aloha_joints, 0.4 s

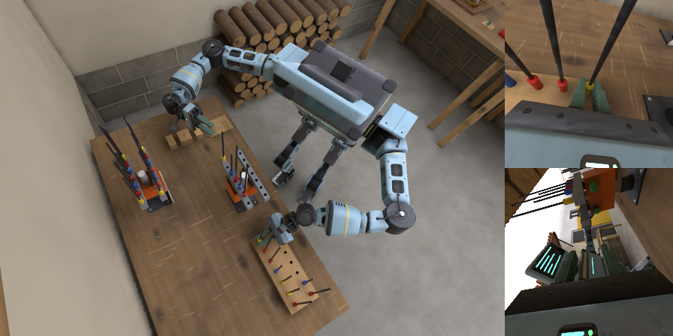R joints 121 75 -95 87 1 82 -9, 492 -322 938, -7 100 0, 0 0 -100, 44. L joints 123 38 -100 99 -141 39 61, 689 101 804, 73 -38 -57, -46 -89 0, 14. Torso joints 264. Base. Camera 948 181 1876, -40 -25 -88, -63 78 7
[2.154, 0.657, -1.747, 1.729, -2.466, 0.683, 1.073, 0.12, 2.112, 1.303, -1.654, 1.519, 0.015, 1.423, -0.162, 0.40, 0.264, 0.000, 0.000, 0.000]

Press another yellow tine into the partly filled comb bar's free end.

[2.222, 0.662, -1.759, 1.745, -2.390, 0.698, 1.050, 0.00, 2.108, 1.301, -1.656, 1.516, 0.015, 1.423, -0.167, 0.40, 0.266, 0.000, 0.000, 0.000]
